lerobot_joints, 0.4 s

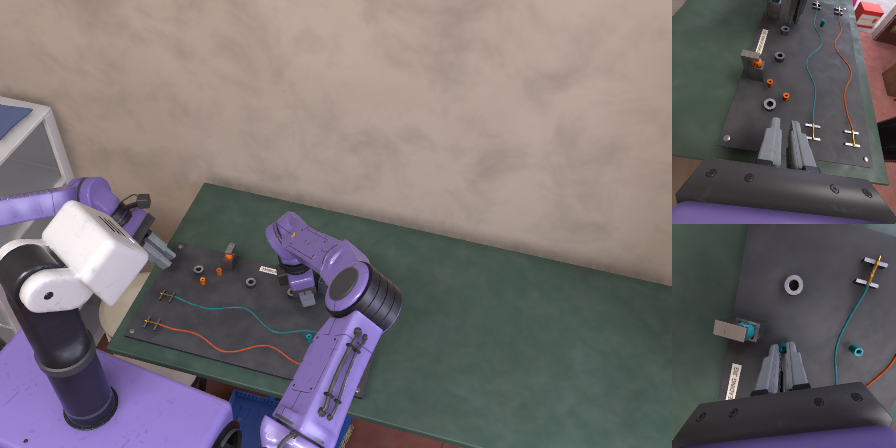R joints 112 9 46 79 93 73 94, 570 -86 22, 10 -14 -98, -84 -54 -1, 10. L joints 102 67 60 97 123 60 -94, 517 227 58, 8 -70 -71, -99 -12 0, 14. Torso joints 640. Base. Camera -242 -426 1196, 65 23 -73, 37 -93 4
{"right_j1.pos": 112.0, "right_j2.pos": 8.9, "right_j3.pos": 45.8, "right_j4.pos": 78.9, "right_j5.pos": 92.9, "right_j6.pos": 72.8, "right_j7.pos": 93.9, "right_grip.pos": 10, "left_j1.pos": 101.9, "left_j2.pos": 66.5, "left_j3.pos": 60.4, "left_j4.pos": 97.4, "left_j5.pos": 123.0, "left_j6.pos": 60.2, "left_j7.pos": -93.9, "left_grip.pos": 14, "t1.pos": 640.2, "forward.pos": 0.0, "left.pos": 0.0, "turn_left.pos": 0.0}

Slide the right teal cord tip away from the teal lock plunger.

{"right_j1.pos": 111.5, "right_j2.pos": 8.8, "right_j3.pos": 45.7, "right_j4.pos": 78.8, "right_j5.pos": 92.8, "right_j6.pos": 72.5, "right_j7.pos": 94.1, "right_grip.pos": 23, "left_j1.pos": 102.0, "left_j2.pos": 66.5, "left_j3.pos": 60.4, "left_j4.pos": 97.5, "left_j5.pos": 123.0, "left_j6.pos": 60.2, "left_j7.pos": -93.8, "left_grip.pos": 14, "t1.pos": 640.2, "forward.pos": 0.0, "left.pos": 0.0, "turn_left.pos": 0.0}
